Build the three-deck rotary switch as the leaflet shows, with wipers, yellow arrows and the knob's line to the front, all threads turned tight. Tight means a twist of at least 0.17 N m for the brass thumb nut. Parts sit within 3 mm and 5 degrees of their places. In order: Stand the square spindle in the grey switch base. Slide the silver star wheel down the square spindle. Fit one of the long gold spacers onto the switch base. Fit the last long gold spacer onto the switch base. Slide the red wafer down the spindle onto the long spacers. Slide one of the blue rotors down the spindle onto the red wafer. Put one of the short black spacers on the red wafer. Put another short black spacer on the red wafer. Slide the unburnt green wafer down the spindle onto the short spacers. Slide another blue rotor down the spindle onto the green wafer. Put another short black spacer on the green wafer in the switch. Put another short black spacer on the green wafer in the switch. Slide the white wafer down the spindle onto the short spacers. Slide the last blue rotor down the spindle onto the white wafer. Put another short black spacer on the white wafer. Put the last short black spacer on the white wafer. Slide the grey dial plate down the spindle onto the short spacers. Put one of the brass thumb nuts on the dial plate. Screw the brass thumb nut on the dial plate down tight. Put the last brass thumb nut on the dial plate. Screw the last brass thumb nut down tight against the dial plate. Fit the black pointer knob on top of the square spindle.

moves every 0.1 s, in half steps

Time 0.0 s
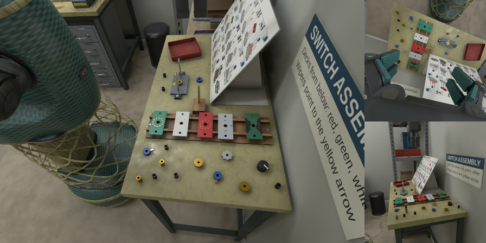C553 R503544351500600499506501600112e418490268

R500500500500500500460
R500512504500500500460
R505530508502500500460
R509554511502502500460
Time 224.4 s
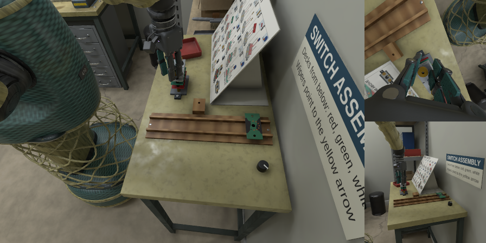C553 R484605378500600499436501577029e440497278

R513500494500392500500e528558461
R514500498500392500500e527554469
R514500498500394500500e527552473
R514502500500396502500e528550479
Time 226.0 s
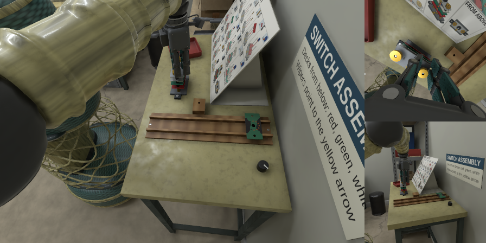C553 R491605381500600498523498403023e457528268

R496500486500604500500e477470496
R494500487500608500500e476464499
R491500489500608500500e476462501
R489500491500606500500e474460505
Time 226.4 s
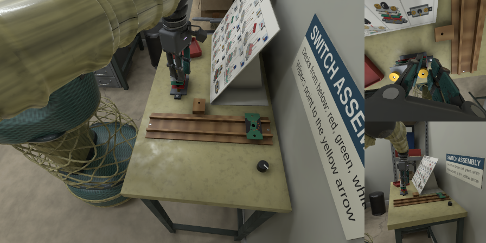C553 R490605378500600499439499421022e452521268

R487500493498606500500e475456509
R485500496498606500500e475454513
R486500500498608500500e476452519
R484500504500606500500e475450525
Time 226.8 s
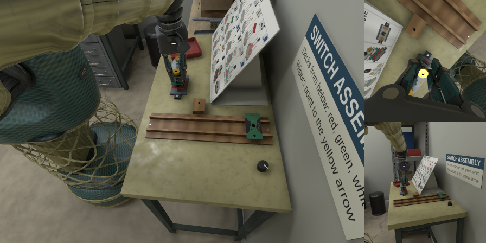C553 R487605376500600499401500489022e447511270

R487500506500606500500e473446529
R487500509500606500500e474444535
R487500511498608500500e475444543
R490500515498610500500e473440551
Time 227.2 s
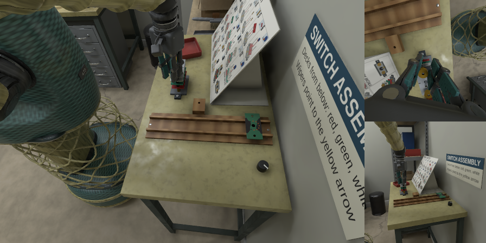C553 R484605377500600499424500565022e441499277

R494500517500610498500e472436557
R496500519500612498500e469434566
R500500520500616498500e466432578
R504500520500616498500e465434586
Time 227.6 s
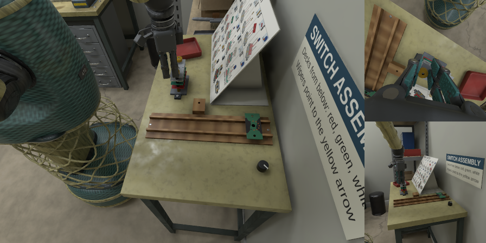C553 R482605380499600499488501599022e434485291

R506500519498612498500e466438590
R506500513498572498500e475460563
R505500506500520498510e490486523
R500500496502460500507
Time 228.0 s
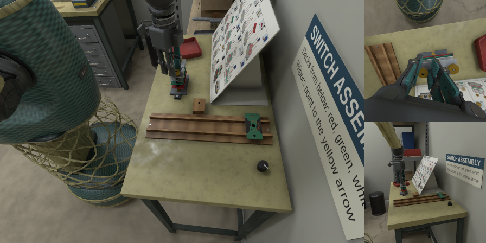C553 R483605382500600498551502586022e429477303

R499500490500410500500e530548428
R498500484500388500500e537564413
R500500482500382500500e535568418
R502500486500384500500e534566428
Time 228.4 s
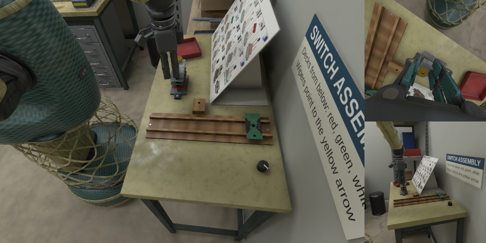C553 R483605379500600499475501597029e436489286

R507502487500388502500e531564438
R511502489500392502500e531562448
R513500491500394500500e527560457
R513498493500394500500e526556463
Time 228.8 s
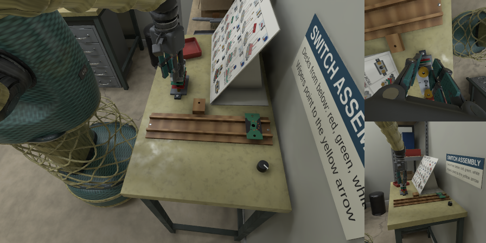C553 R485605377500600499411501546029e443503274

R514500496500394500500e527552471
R516500500500394500500e528550479
R515500504500394500500e526548483
R513500507500394502500e527546489
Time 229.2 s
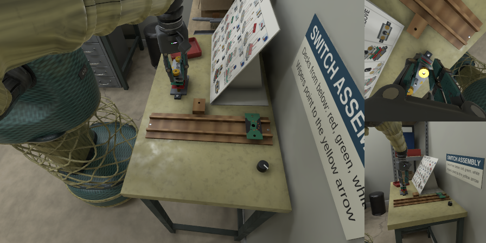C553 R488605376500600499405500467029e448514269

R513502509500394502500e525542491
R511502511500394500500e525540493
R507500513500394500500e526538495
R504500516502394500500e524538497
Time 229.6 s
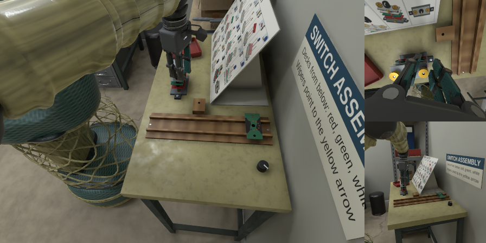C553 R491605379500600498458498409029e454523268

R502500516502394500500e522536500
R500500514500396500500e522534502
R499500510500422500500
R501500506500466500500
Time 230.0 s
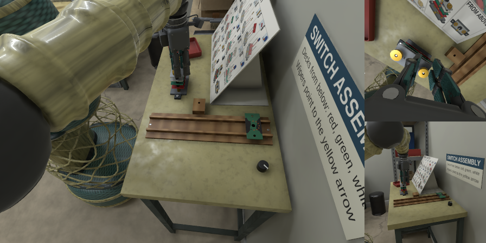C553 R491605381500600499525499403029e459530268

hold
R498500500500500500500
R500500500500500500485
R502500496500528500500
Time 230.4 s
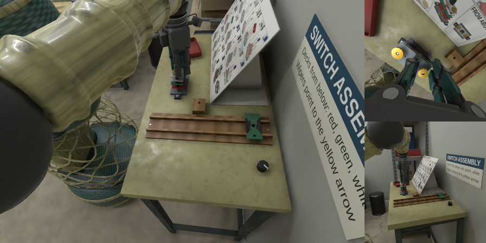C553 R491605382500600499533499405029e459530268

R501500490500572500500e486480498
R498500486500598500500e479472496
R496500486500606500500e478466500
R493500487498606500500e476462503
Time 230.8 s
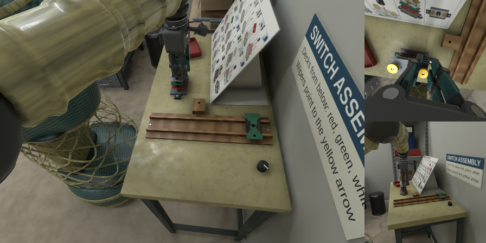C553 R491605379500600499468499405022e455524267

R491500489498606500500e474460505
R489500491498606500490e475458507
R487500495498606500500e477456513
R486500498498606500500e478454519
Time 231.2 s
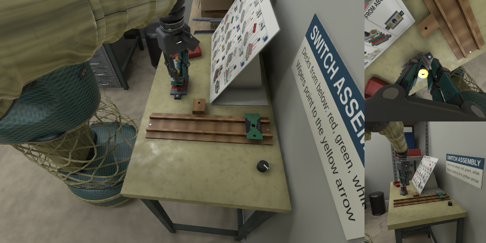C553 R489605376500600499414500449022e449516268

R486500502498606500500e476452521
R484500504498606500500e475448525
R487500507500606500500e475446531
R487500509500608500500e476444537
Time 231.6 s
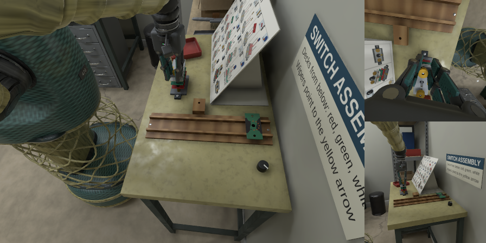C553 R485605376500600499407500537022e443505273

R489500513500606500500e477442545
R492500515500606500500e475442551
R494500517498606500500e474440559
R498500518498608500500e471438568
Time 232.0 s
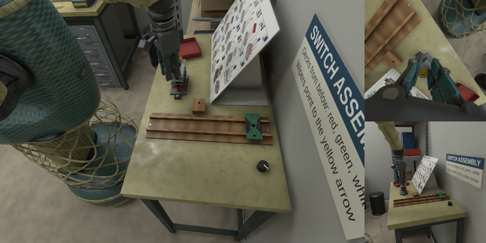C553 R483605378499600499463501593022e437492283

R500500520500610498500e470436574
R504502520500614498500e467434584
R506502517498606498500e467440586
R505500511498562498500
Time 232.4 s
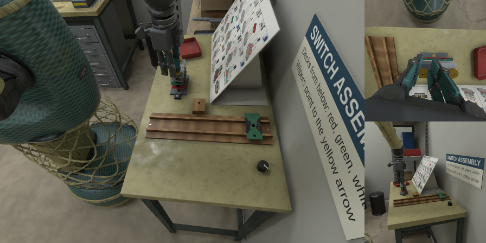C553 R483605382499600499544501590022e431479300

R502500504500508498510
R499500494500448500507
R499500488500402500500e534554426
R500502484500386500500e539568413
